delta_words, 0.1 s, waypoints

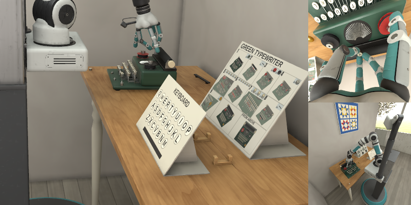R 21 418 1948, 30 95 6, 82 -29 50, 12, tips 0 -13 146, 98 -31 141, 8 12 146, -8 11 146, -97 -32 140. Base. Camera 580, 2 33 94, 100 -7 0

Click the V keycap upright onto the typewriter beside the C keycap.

R left 60 down 14 near 4 tipaway 6 cw 15 tipright 2 close 12t500503499i501500499m498497499r502498499l500500500 B500500500
